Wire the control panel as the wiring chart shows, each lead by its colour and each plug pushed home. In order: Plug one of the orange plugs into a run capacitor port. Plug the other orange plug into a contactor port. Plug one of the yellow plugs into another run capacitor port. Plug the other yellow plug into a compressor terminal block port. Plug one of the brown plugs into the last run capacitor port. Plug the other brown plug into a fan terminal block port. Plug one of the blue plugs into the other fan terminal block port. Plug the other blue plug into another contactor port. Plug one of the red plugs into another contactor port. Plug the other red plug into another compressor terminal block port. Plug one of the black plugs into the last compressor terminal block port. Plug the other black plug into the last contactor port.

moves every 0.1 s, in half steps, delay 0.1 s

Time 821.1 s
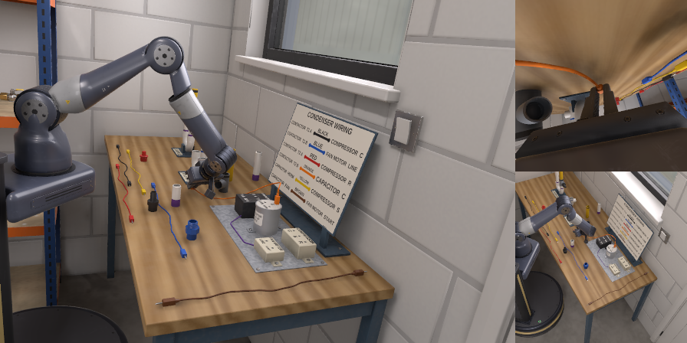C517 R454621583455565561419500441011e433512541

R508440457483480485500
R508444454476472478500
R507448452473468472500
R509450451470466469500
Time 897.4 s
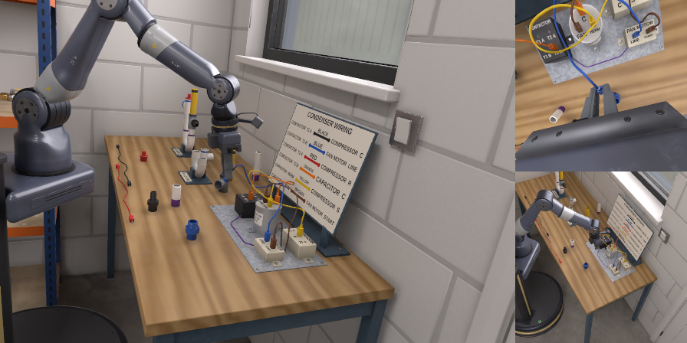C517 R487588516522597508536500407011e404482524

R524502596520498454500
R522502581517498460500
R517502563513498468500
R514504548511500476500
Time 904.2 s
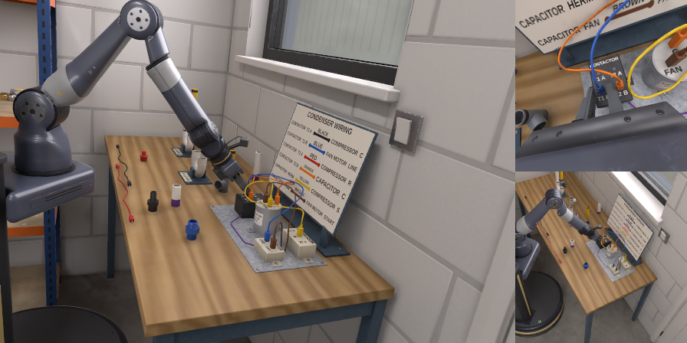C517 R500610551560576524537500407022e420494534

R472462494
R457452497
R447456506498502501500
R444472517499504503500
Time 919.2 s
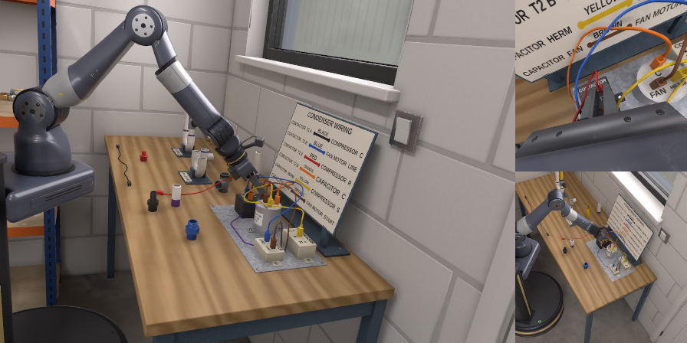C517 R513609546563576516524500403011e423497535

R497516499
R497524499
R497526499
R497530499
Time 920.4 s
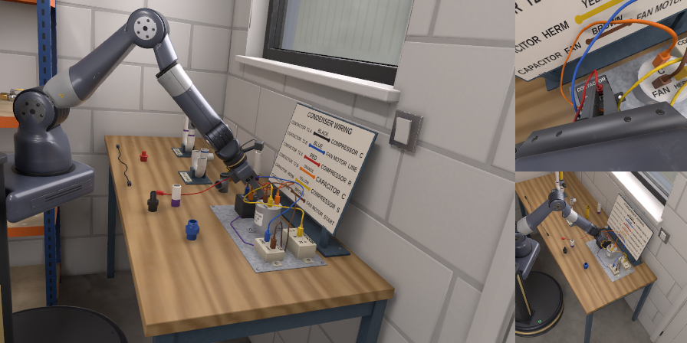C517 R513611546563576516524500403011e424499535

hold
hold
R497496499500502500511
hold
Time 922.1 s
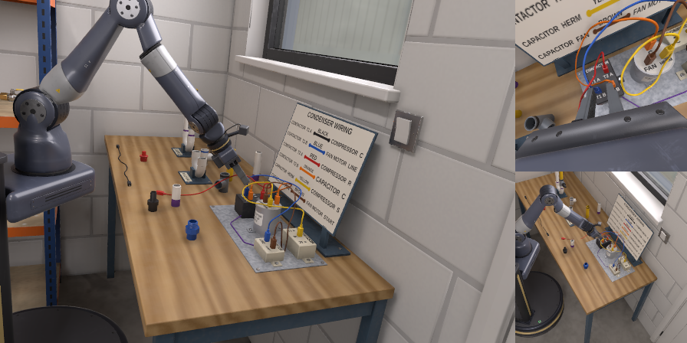C517 R498602548559579514524500403024e412487536

R474500507497500514500
R471500507495500518500
R459502510494502528500
R445504514491502537506
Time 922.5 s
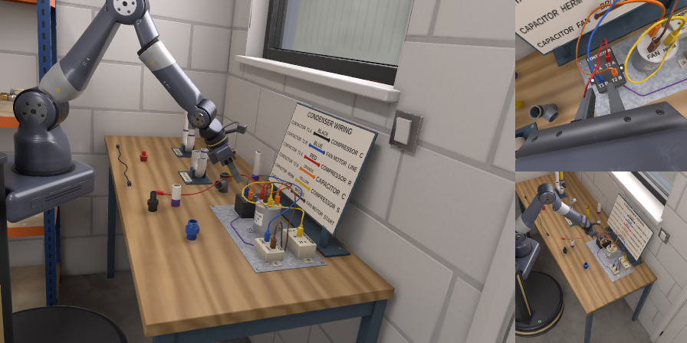C517 R492602549549586512524500403024e409485537

R433508517488502544500
R428510521487502549504
R424512523489502553500
R424512523489502553503
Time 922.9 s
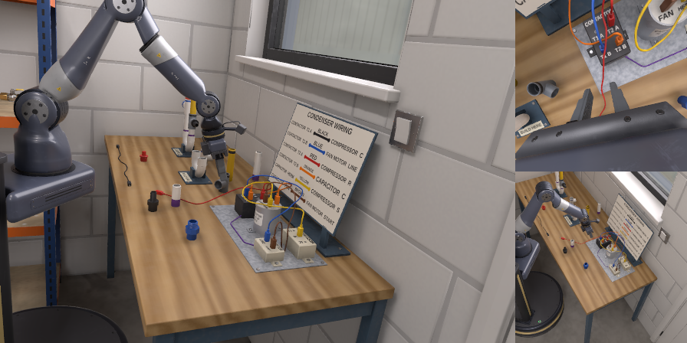C517 R477603553518598504522500403033e409486541

R423512524489502553500
R424512526489500553500
R424512526489500553500
R423512524490502551500
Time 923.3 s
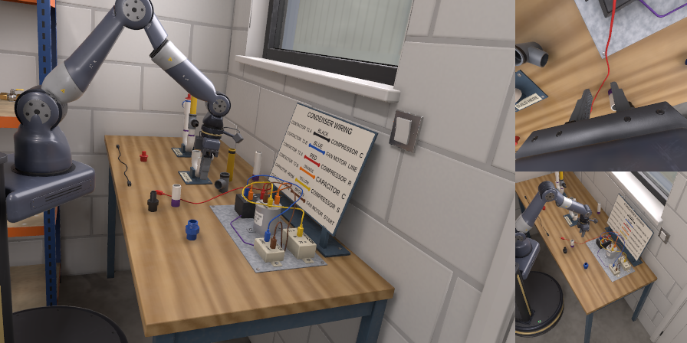C517 R463606558484599496522499402036e413489546

R421514522490502551500
R423514524489502553503
R425516525490502551500
R424520523489500550500
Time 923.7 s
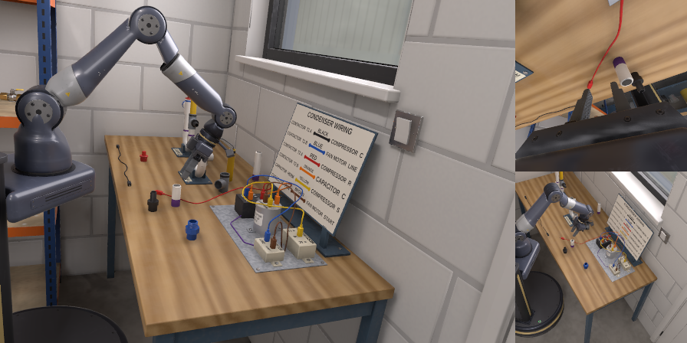C517 R445609564444582488521500402040e422501554

R432528520492500539500
R444532517496502524500
R462534511499502513500
R479534504
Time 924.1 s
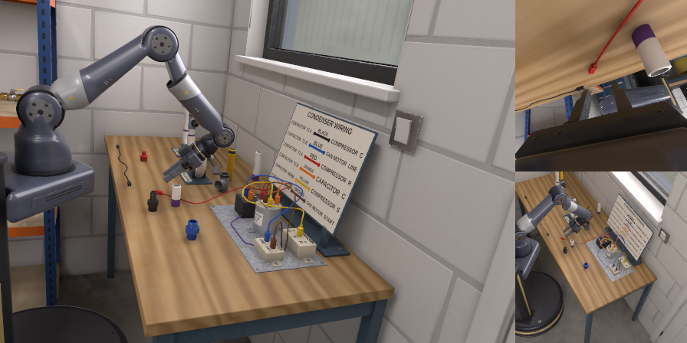C517 R431615568425565485520500402039e427510559

R492526503
R498516501
R499508498
R499502498
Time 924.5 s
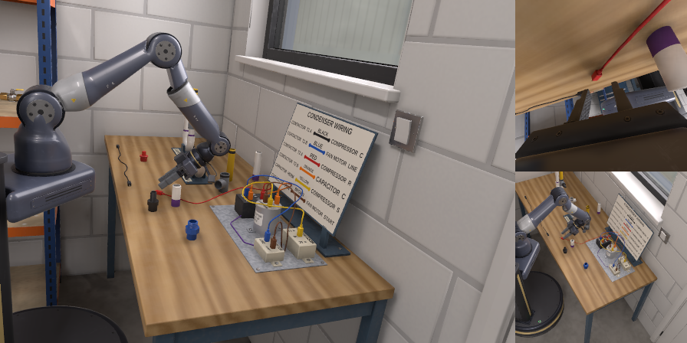C517 R430620568425564485520500402039e429513560

hold
hold
R496506500500504500497
R492516503500510500493
R491526504500512500500
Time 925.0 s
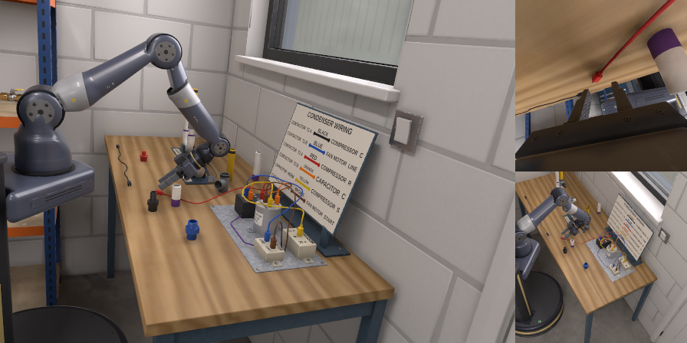C517 R429621569424564486518500402033e429514560

R492530503502510499500
R496522500
R499512498500502500467
R499504498
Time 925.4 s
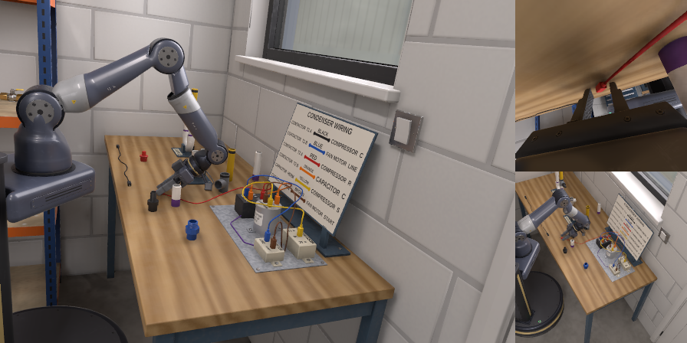C517 R428626569424564491512500401028e431516559

hold
hold
hold
hold
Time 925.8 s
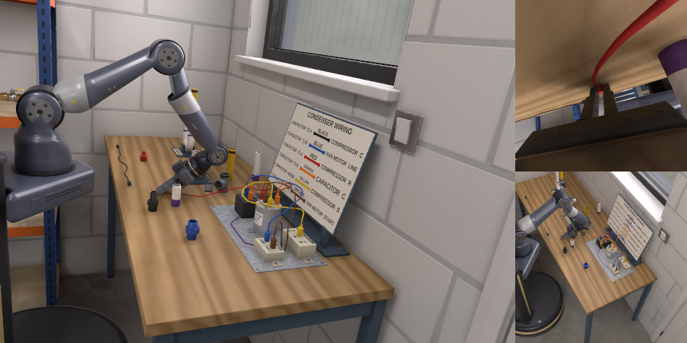C517 R428626569424564491512500401011e431517559

R498500501
R498492501
R502478499
R513458494501500497500
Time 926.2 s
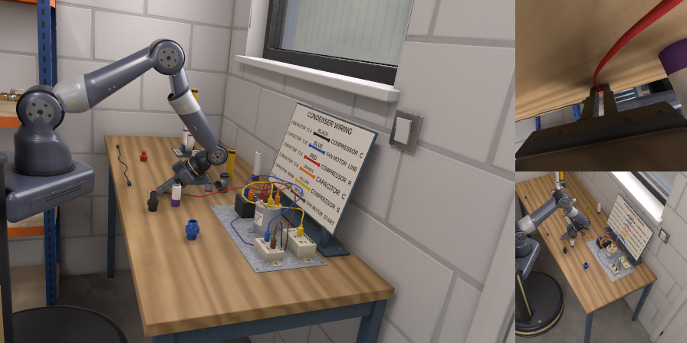C517 R428626569424564491512500401011e431516559

R531446489500498496500
R553436482501498490500
R571430478502498484500
R581428474504496476500
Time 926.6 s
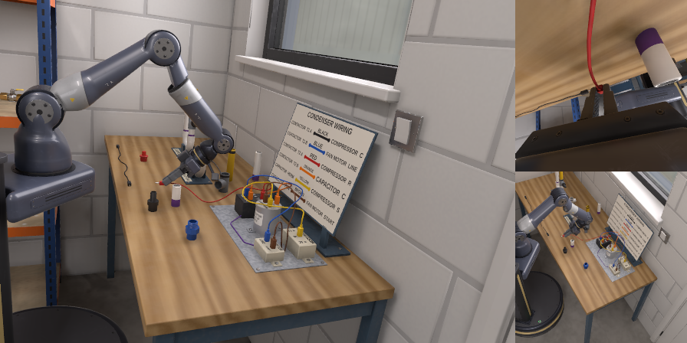C517 R437614566428568491513500401011e427507554

R587430472505494468500
R589430471505494463500
R593428471505494463500
R590432473506494465500
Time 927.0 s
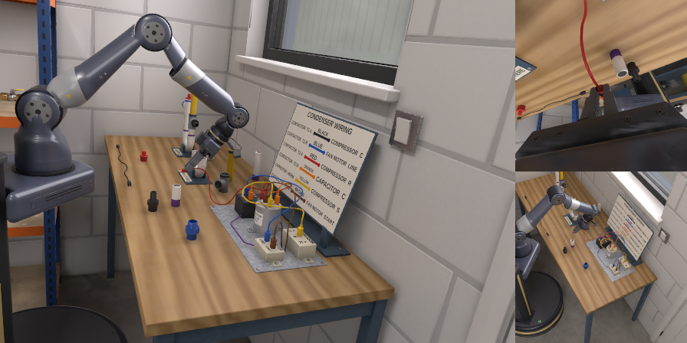C517 R457598560446584491516500401011e421498548

R589434471506494465500
R589432471506494465500
R591430472508494464500
R584436474507494467500
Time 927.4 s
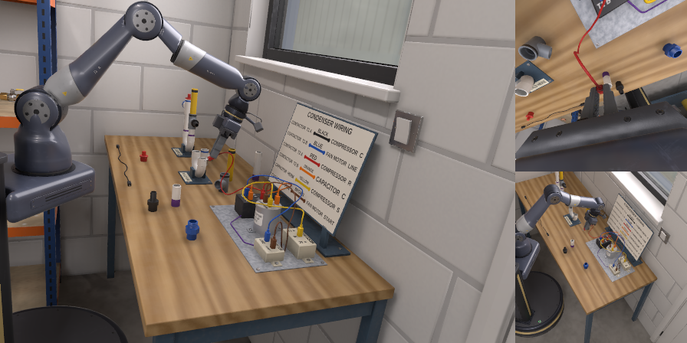C517 R474586555467594493520500402011e418494544

R576444474506494470500
R568456473506496472500
R564462470505496475500
R556472466505496478500
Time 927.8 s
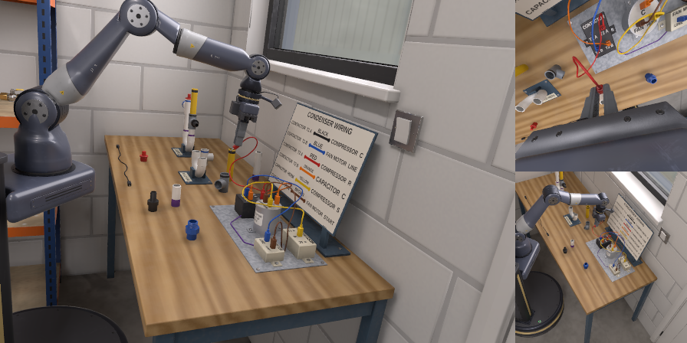C517 R492574549489599498524500403011e417492540

R554482462505496478500
R552492455505496478500
R549500451506496480500
R547508443506496477500
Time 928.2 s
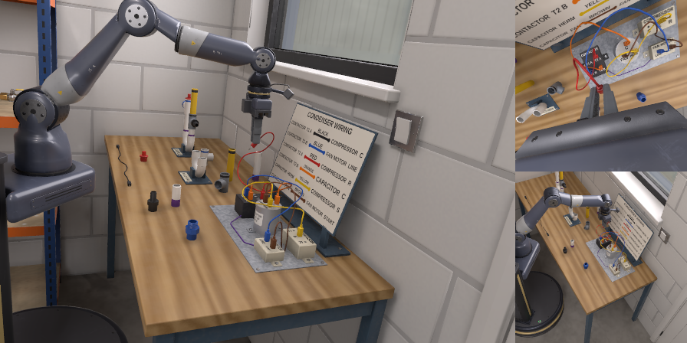C517 R504570541505600501527500404011e418493535

R545516440508496476500
R544526431509496473500
R544536424508496471500
R546544413508494468500
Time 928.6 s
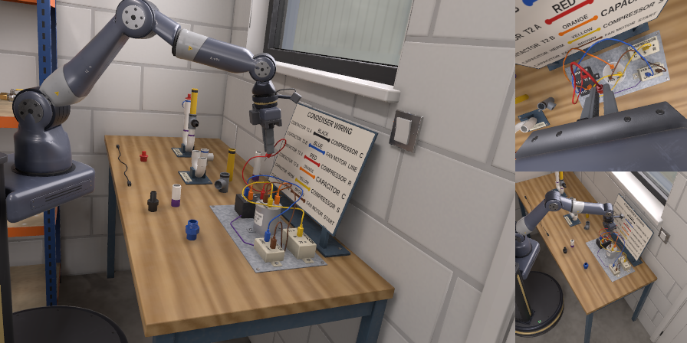C517 R516575526525596509531500405011e420494526

R548546409512494466500
R549548406513494465500
R550548408512494466500
R551548410509496470500
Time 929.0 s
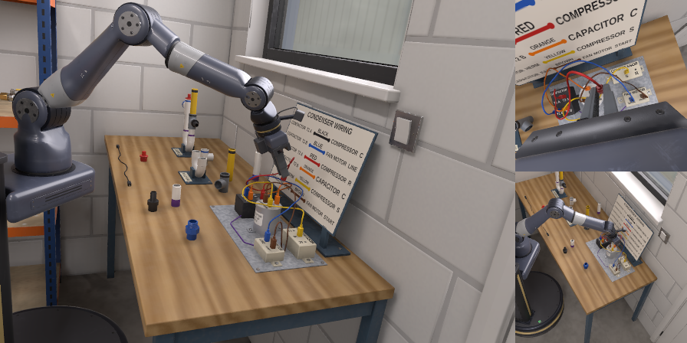C517 R525583509544588517534501406011e422499516

R548548416508496476500
R543548434505498482500
R536544456503500491500
R527544480
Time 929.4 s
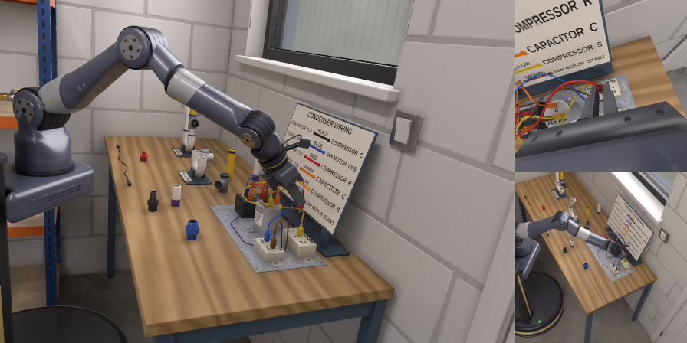C517 R536596490559577523537500407011e430515503

R518548495
R512546504
R505536504
R501524502
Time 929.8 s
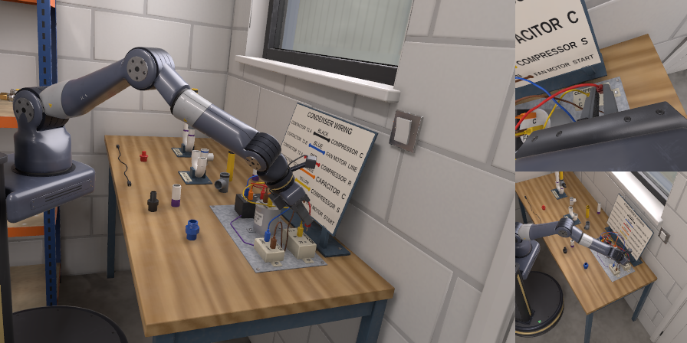C517 R540605488560577524537500407011e434522502

R498514501
R498504501
hold
hold
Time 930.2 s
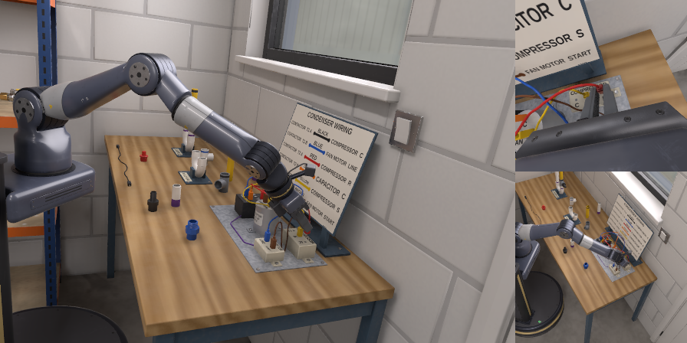C517 R540608488560577524537500407011e435524501

R497504502
R497508502
R497514502
R497516502
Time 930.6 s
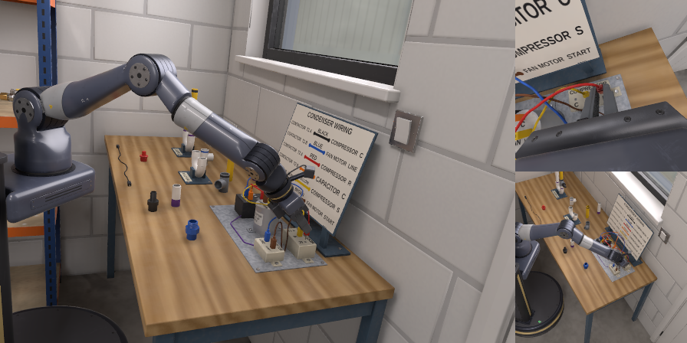C517 R540610488560577524537500407011e435525501

R498516501
R498510501
hold
hold
